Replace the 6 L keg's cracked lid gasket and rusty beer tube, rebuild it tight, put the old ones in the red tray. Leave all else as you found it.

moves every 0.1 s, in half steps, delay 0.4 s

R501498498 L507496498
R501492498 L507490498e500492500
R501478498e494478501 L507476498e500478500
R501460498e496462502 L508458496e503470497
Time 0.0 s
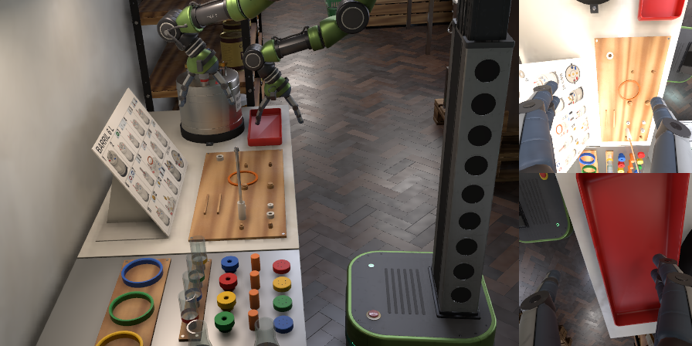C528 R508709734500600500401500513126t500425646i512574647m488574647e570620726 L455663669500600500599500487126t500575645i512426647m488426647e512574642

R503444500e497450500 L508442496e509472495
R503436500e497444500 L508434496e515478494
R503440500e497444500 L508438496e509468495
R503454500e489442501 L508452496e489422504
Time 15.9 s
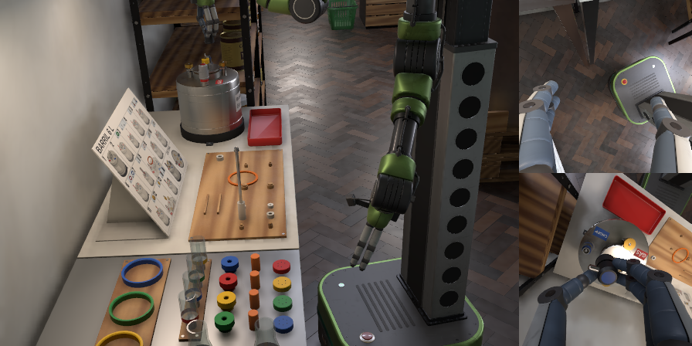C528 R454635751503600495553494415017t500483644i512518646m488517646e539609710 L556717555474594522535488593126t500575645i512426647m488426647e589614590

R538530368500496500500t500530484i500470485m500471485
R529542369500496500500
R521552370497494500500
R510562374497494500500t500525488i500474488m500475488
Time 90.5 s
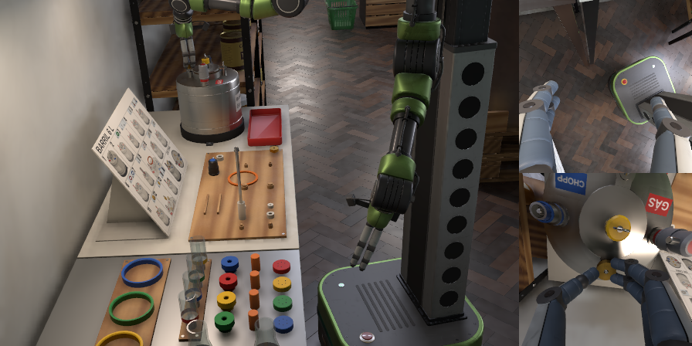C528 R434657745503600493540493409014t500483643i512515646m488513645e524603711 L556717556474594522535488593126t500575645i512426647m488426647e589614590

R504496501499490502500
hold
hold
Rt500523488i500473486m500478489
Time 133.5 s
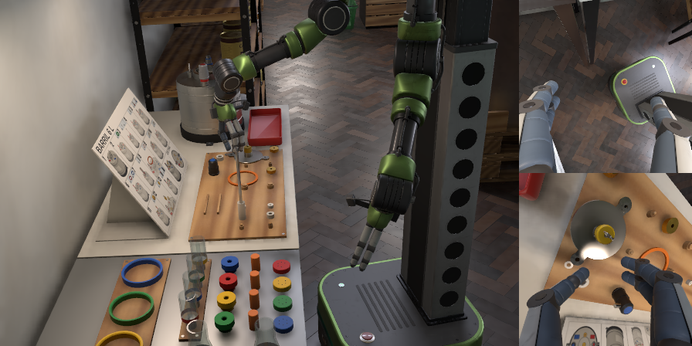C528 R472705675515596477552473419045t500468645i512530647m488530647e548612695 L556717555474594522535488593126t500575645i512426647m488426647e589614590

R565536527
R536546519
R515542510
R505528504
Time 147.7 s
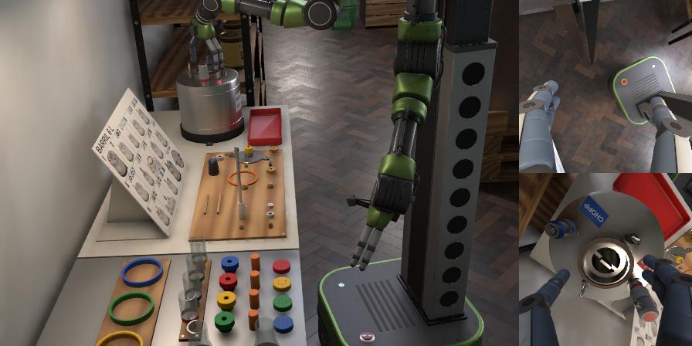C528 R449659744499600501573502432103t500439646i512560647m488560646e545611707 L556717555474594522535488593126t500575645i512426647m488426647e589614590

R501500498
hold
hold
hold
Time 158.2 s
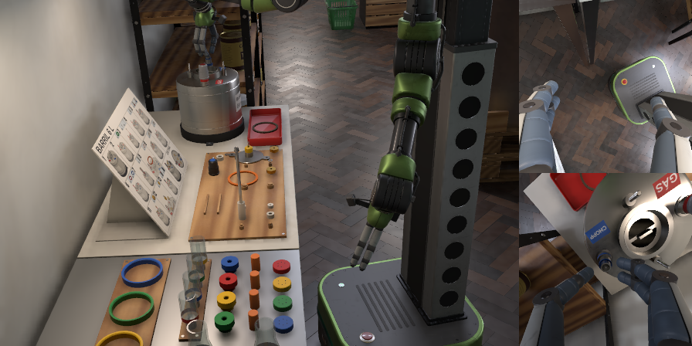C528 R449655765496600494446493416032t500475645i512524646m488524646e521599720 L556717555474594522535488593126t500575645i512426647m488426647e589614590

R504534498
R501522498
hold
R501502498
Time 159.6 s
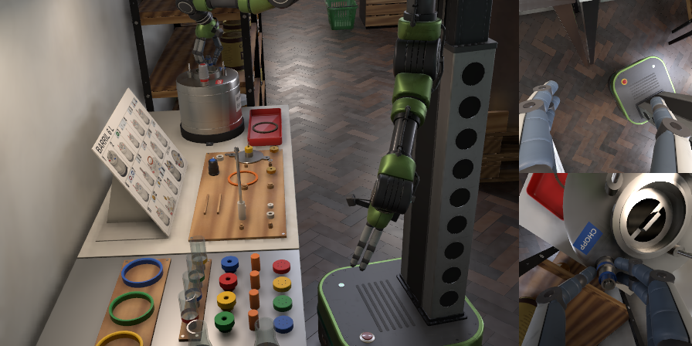C528 R449664765495600495428493431025t500479645i512520646m488521646e518597722 L556717555474594522535488593126t500575645i512426647m488426647e589614590

Rt500518493i500488496m500489496
Rt500530485i500478491m500480491
Rt500526487i500481492m500482492
Rt500528485i500478490m500479491
Rt500529484i500477489m500478490
hold
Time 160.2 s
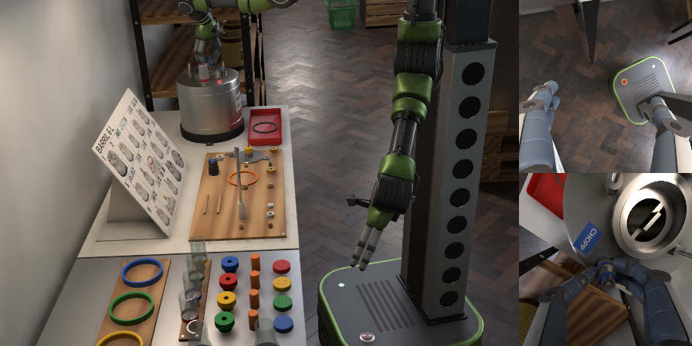C528 R449665765495600495428493431017t500483645i512517646m488517646e518597722 L556717556474594522535488593126t500575645i512426647m488426647e589614590

Rt500532482i500474488m500475488
Rt500535478i500471486m500472486
Rt500536477i500470485m500471485
hold
R500496497500482500500
R500496497500450500500
R498496499502418501500
R498496499502398501500
R500496497502390501500
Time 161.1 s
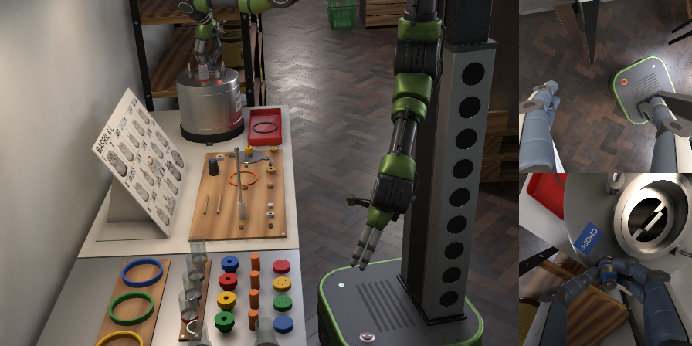C528 R449665766495600495429493430015t500484644i512517646m488516646e518597722 L556717556474594522535488593126t500575645i512426647m488426647e589614590

R500496497502388501500
R500496497502388501500
R500496497502388501500
R501496496502390501500
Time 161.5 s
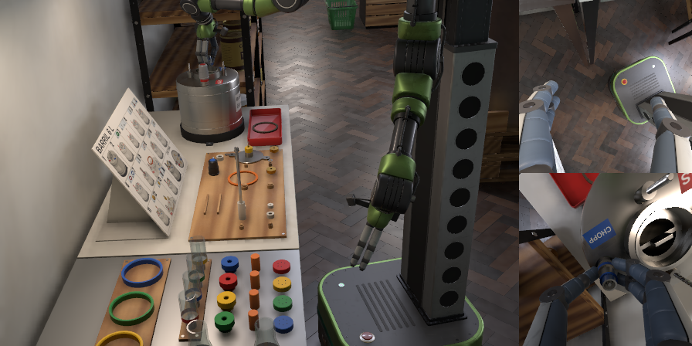C528 R449665766498600493470493405015t500484644i512517646m488516646e524601719 L556717556474594522535488593126t500575645i512426647m488426647e589614590

R501496496502390501500
R503496497502408501500
R503496497502440501500
hold
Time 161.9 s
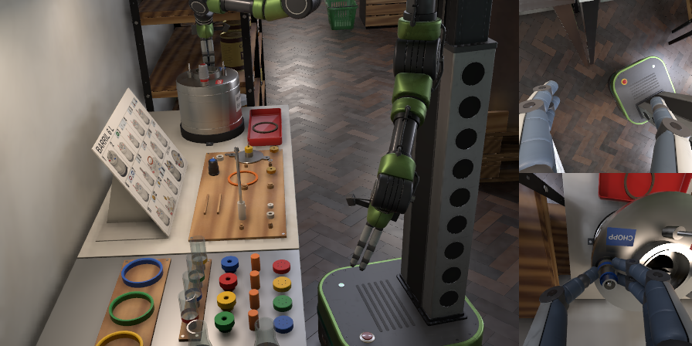C528 R448665766502600493524492403015t500484644i512517646m488516646e530604717 L556717556474594522535488593126t500575645i512426647m488426647e589614590

hold
hold
hold
R504494498t500528485i500476489m500478490
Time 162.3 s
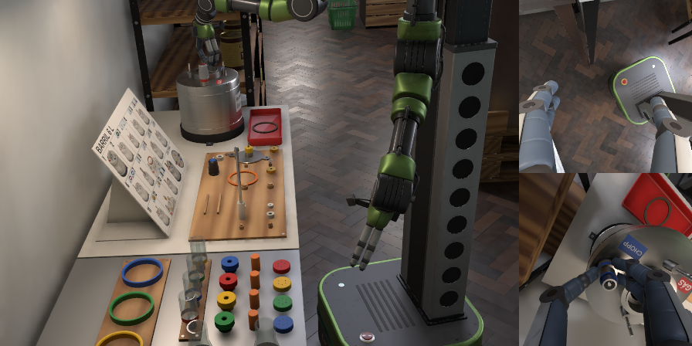C528 R448665765505600495565493424015t500484644i512517646m488516646e535607717 L556717556474594522535488593126t500575645i512426647m488426647e589614590

Rt500510496i500492497m500492497
R504492498t500499500i500501500m500501500
R504488498t500498500i500502500m500502500
R503478500t500498500i500503500m500503500
R503464500t500497500i500504500m500504500
R503450500t500494500i500506500m500507500
R503446500t500494500
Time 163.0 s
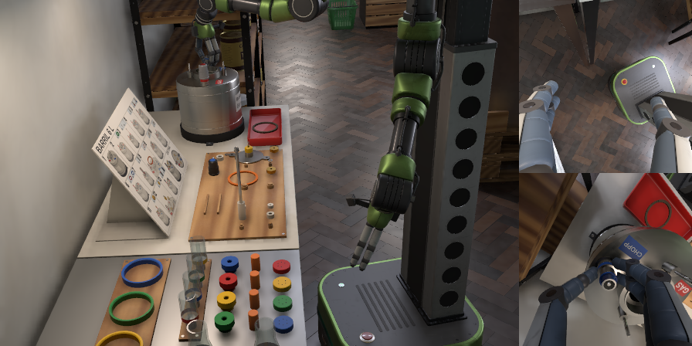C528 R448664765505600495566493425019t500481645i512518646m488517646e535607717 L556717556474594522535488593126t500575645i512426647m488426647e589614590

R501456498i500504500
hold
hold
hold
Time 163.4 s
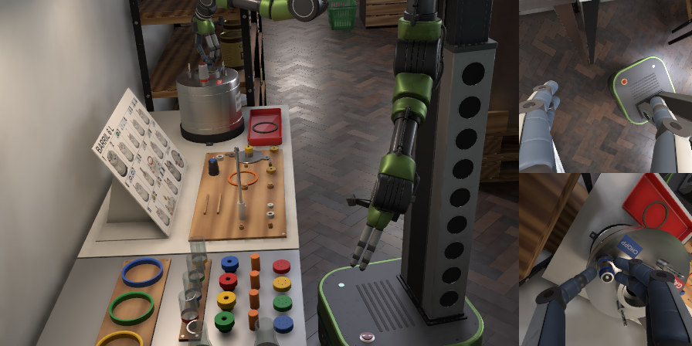C528 R449659765504600495566493425029t500477645i512523646m488522646e535607717 L556717555474594522535488593126t500575645i512426647m488426647e589614590

hold
Rt500495500i500505500m500505500
Rt500487500i500513500m500513500
Rt500479500i500521500m500521500
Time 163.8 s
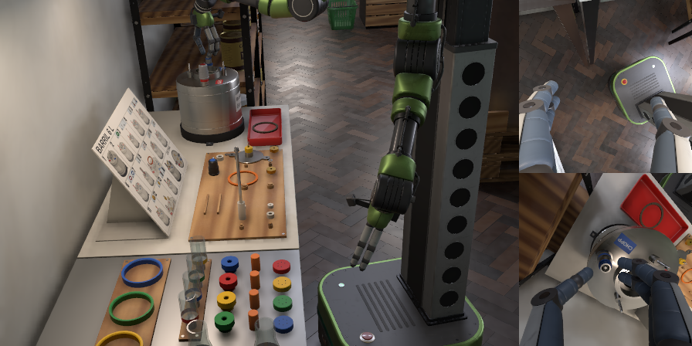C528 R448655765505600495566493426035t500474645i512525646m488525646e535607717 L556717555474594522535488593126t500575645i512426647m488426647e589614590

Rt500475500i500525500m500526500
Rt500473500i500528500m500528500
Rt500472500i500528500m500528500
Rt500479500i500521500m500521500
Ri500512499
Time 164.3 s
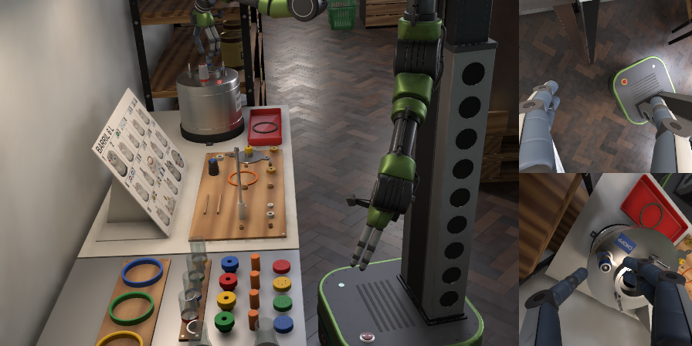C528 R448655765505600495566493425056t500463645i512536647m488536646e535607717 L556717555474594522535488593126t500575645i512426647m488426647e589614590

hold
R504498498m500501500
R519496487494508498500
R534492471489518494500
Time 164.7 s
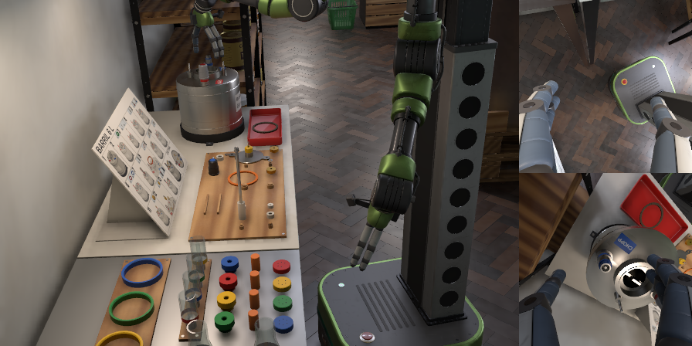C528 R448655765505600495566493425126t500427646i512572647m488572647e535607717 L556717555474594522535488593126t500575645i512426647m488426647e589614590

R552490455485528490500
R561490444482534488500
R566496441480536486500
R564504444480534486500
R547524458485524490500
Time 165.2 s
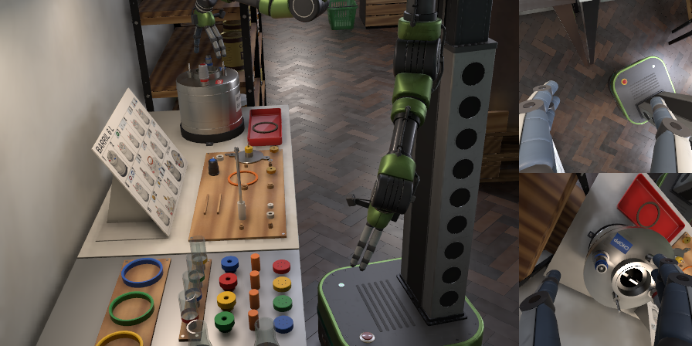C528 R451654763506599491562489422126t500425645i512574646m488574647e537608716 L556717555474594522535488593126t500575645i512426647m488426647e589614590

R526540475492514494500
R501538486
R484524492498502499500
R473508504
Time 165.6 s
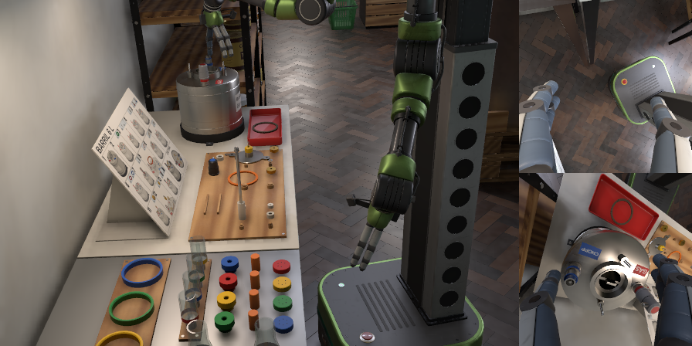C528 R462654753510597479545477414126t500425646i512574646m488574647e542610713 L556717555474594522535488593126t500575645i512426647m488426647e589614590

R472500516
R466498516
R457498506t500497499
R452498489
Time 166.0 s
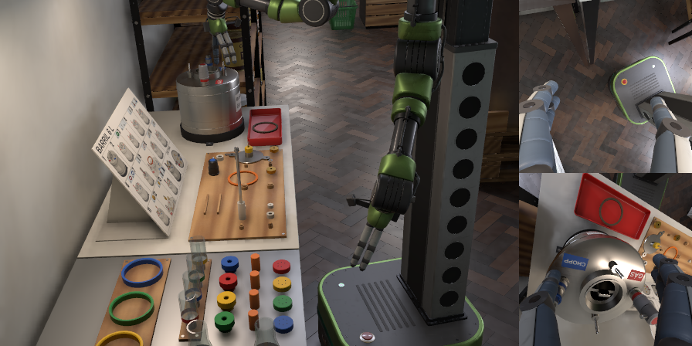C528 R462659750511597477541474412126t500425646i512574646m488574647e541609713 L556717555474594522535488593126t500575645i512426647m488426647e589614590

R453498472
R470498460
R491498457t500505502
R517498463t500506503
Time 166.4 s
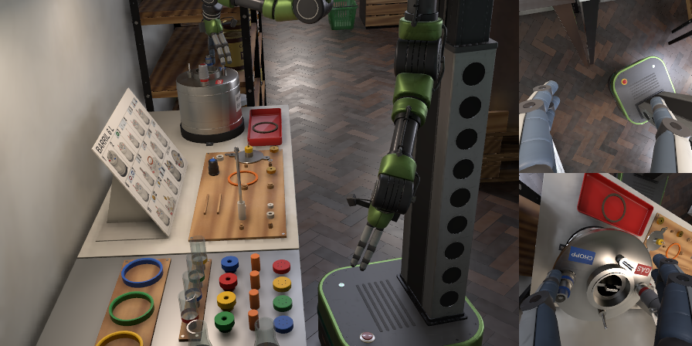C528 R458659753511597476539474412126t500424645i512574646m488574647e537608715 L556717556474594522536488593126t500575645i512426647m488426647e589614590

R536496475t500505502
R546498494t500505502
R551498510
R549500529
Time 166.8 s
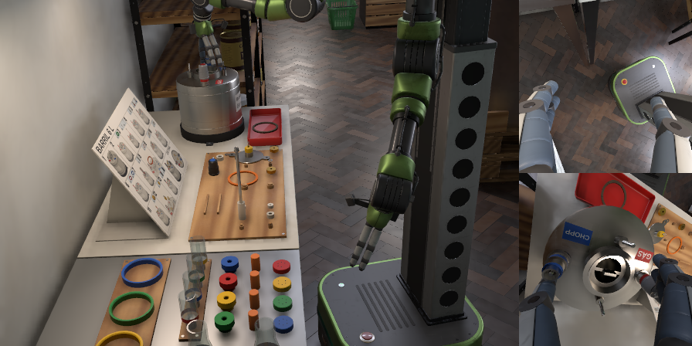C528 R451660747511597477540474412126t500423644i512574646m488574647e534607714 L555717555474594522535488593126t500575645i512426647m488426647e589614590

R535502539t500497499
R509498543t500495498
R488500540t500492497
R469498526t500490496
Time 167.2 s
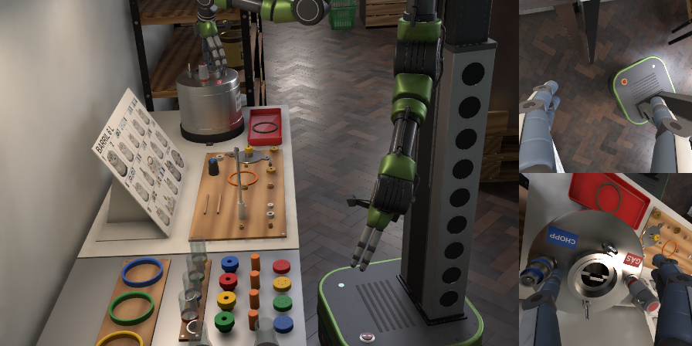C528 R456659745511597477543474413126t500431648i512574646m488574647e538609712 L556717555474594522535488593126t500575645i512426647m488426647e589614590

R456498513t500489496
R449496492t500489496
R449496477t500493497
R469498462
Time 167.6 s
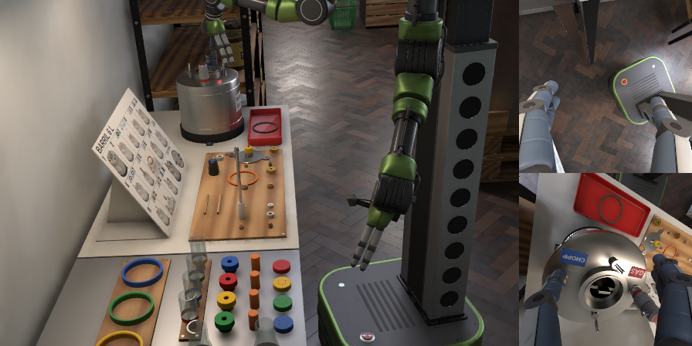C528 R460659751511596476540473412125t500432648i512574646m488574647e538608714 L556717555474594522536488593126t500575645i512426647m488426647e589614590

R490498458t500504502
R516496464t500505502
R533496475t500505502
R545498493t500506502
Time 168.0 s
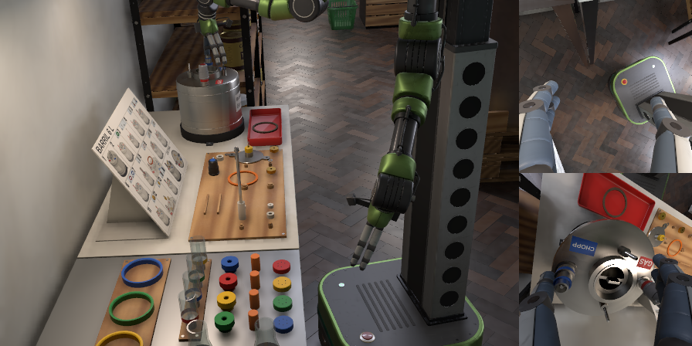C528 R454659752511597476539474412126t500418642i512574646m488574647e534607715 L556717556474594522536488593126t500575645i512426647m488426647e589614590

R552498509t500507503
R544500515
R533502516
Rt500497499
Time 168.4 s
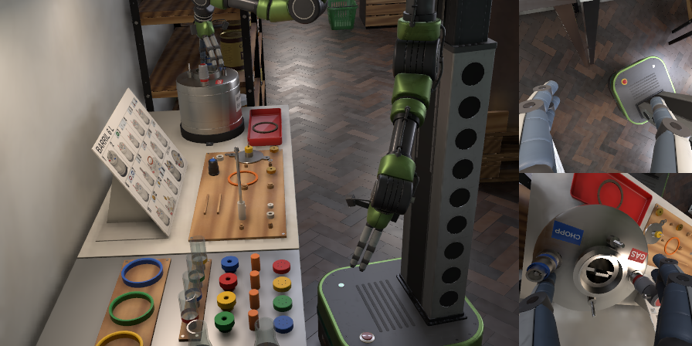C528 R453659745510597476542474413126t500421644i512574646m488574647e537608712 L556717555474594522535488593126t500575645i512426647m488426647e589614590

Rt500496499
Rt500494498
hold
R501498508t500492497
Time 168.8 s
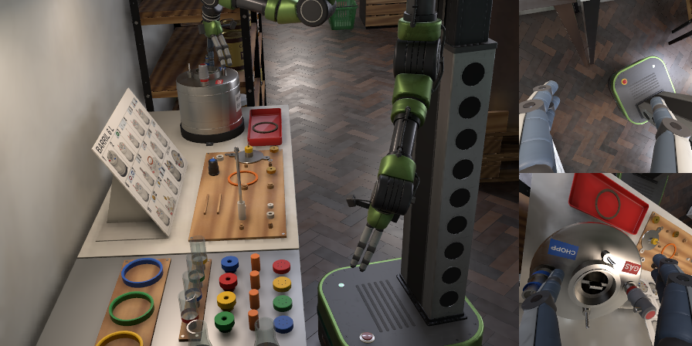C528 R460659746511597476542474413126t500430647i512574646m488574647e541610712 L556717555474594522536488593126t500575645i512426647m488426647e589614590

R507498523t500491496
R505498535t500491496
R494498542t500490495
R477498535t500488495
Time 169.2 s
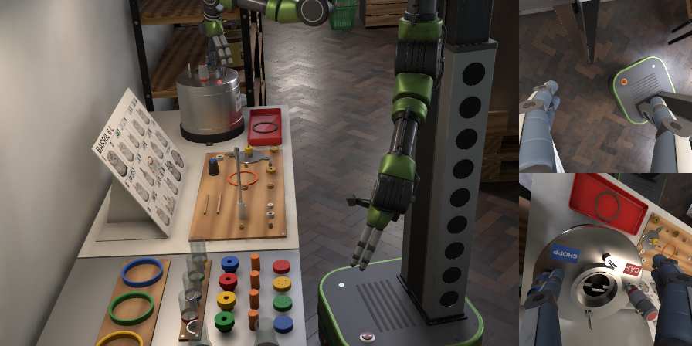C528 R460659746511597476540474412126t500430648i512574646m488574647e540609712 L556717555474594522536488593126t500575645i512426647m488426647e589614590

R460498521t500488495
R452498502t500491496
R453498482t500497498
R465498467t500501500
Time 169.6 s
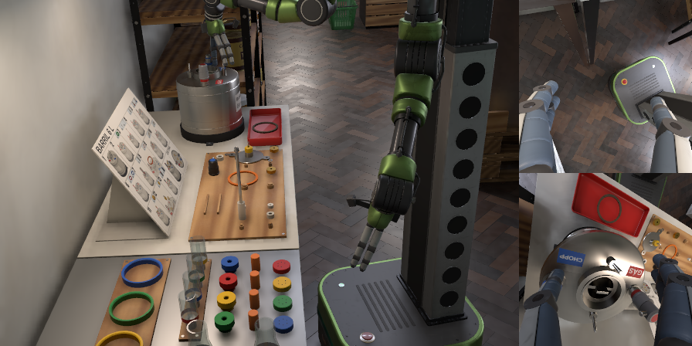C528 R461659750511596476540474412126t500428647i512574646m488574647e539609714 L556717555474594522536488593126t500575645i512426647m488426647e589614590

R483496461t500504502
R506496464t500505502
R526496472t500506502
R540498486t500506503
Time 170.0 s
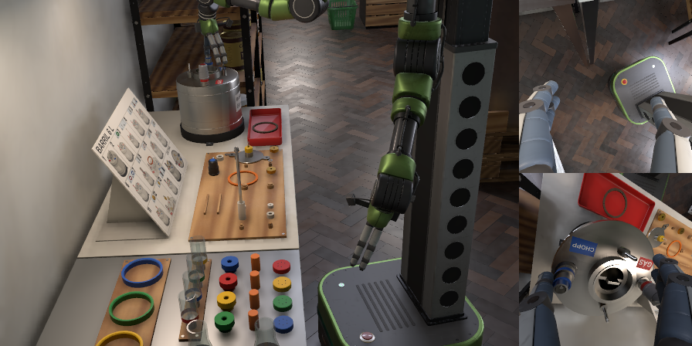C528 R453659751511596476540474412126t500416641i512574646m488574647e533606715 L556717556474594522535488593126t500575645i512426647m488426647e589614590

R550500502t500508504
R553500520t500507503
R551502536t500504502
R532502546
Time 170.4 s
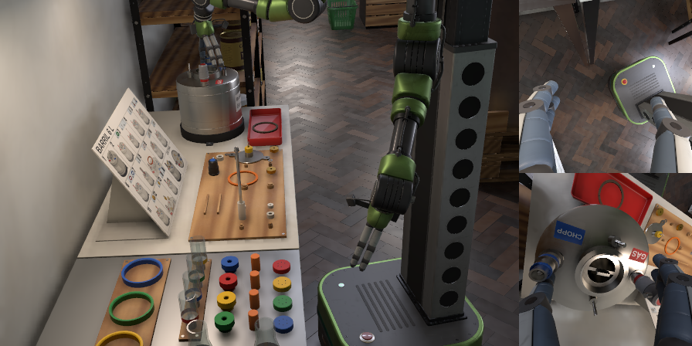C528 R452659746511597477541474413126t500418642i512574646m488574647e535607713 L556717555474594522535488593126t500575645i512426647m488426647e589614590

R502498545t500495498
R478500536t500493497
R461500520t500492497
R453498501t500490496
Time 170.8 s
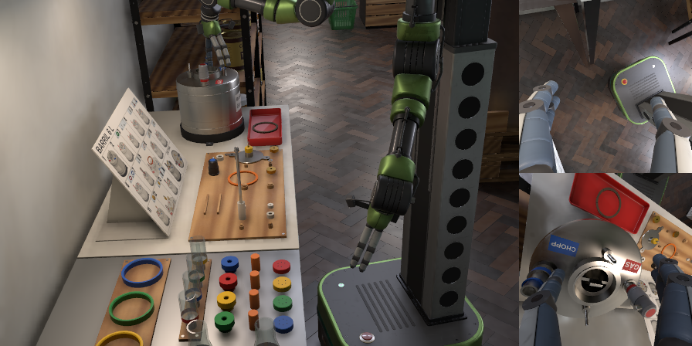C528 R460659747511597476543474413125t500432648i512574646m488574647e541610712 L556717555474594523536488593126t500575645i512426647m488426647e589614590

R448496481t500491496
R458496466
R480498458t500502501
R504498460t500504503
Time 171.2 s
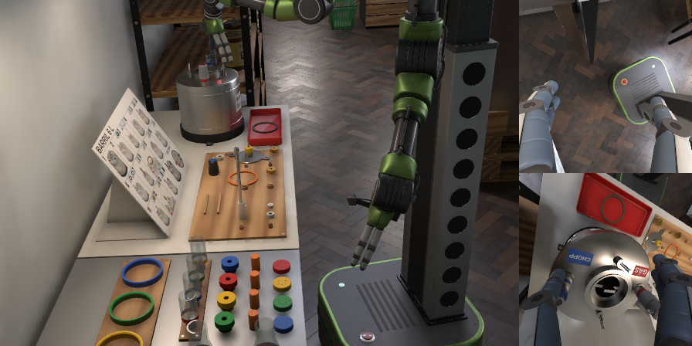C528 R460659753512596476540473412126t500430647i512574646m488574647e538608715 L556717556474594522536488593126t500575645i512426647m488426647e589614590

R527496470t500505503
R540496486t500506503
R549498503t500507503
R550500520t500505502
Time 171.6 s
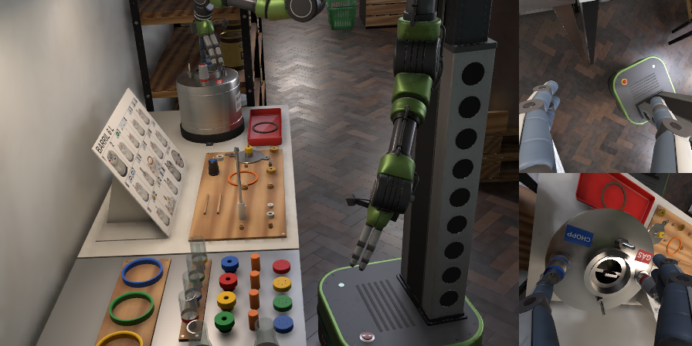C528 R451659748511597476540474412126t500420643i512574646m488574647e534607714 L555717555474594522535488593126t500575645i512426647m488426647e589614590

R548502536t500502501
R527502543t500496499
R500500544t500494498
R479500535t500492496
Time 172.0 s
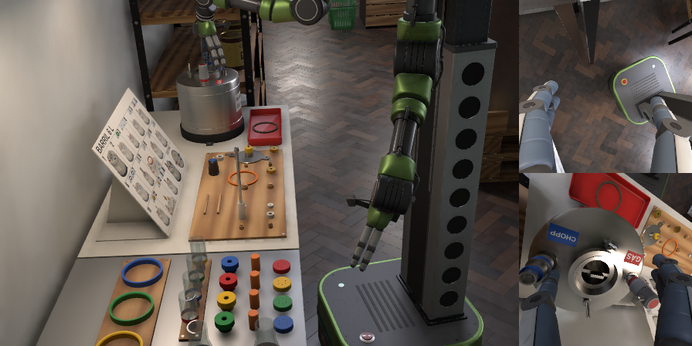C528 R455658744510597477544475414126t500428647i512574646m488574647e539609712 L556717555474594522535488593126t500575645i512426647m488426647e589614590

R461500520t500492496
R455496515t500490495
R456496516t500490496
R468496518
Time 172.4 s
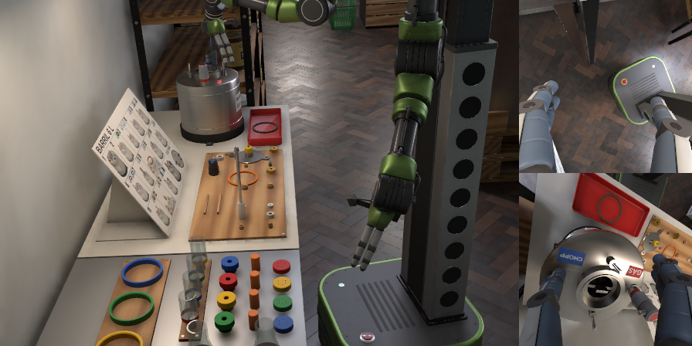C528 R461659751511596476541474413126t500431648i512574646m488574647e539609714 L556717556474594522536488593126t500575645i512426647m488426647e589614590

hold
Rt500503501
Rt500504502
Rt500504502
